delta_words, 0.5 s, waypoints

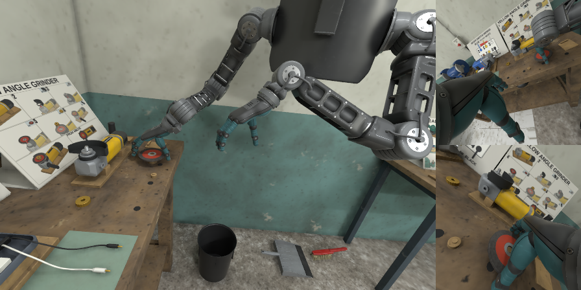R -220 400 691, -7 100 4, -100 -7 1, 96, tips 15 -19 120, 21 112 121, 4 112 122, -13 113 118. L 85 244 542, 0 100 0, 96 0 29, 96, tips 15 12 123, 21 -106 124, 4 -106 125, -13 -107 122. Base. Camera 427, 4 43 90, 99 -10 0

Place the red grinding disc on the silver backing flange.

R down 3 near 1 tipaway 0t500500500i500499500m500500500r500500500 B500500500
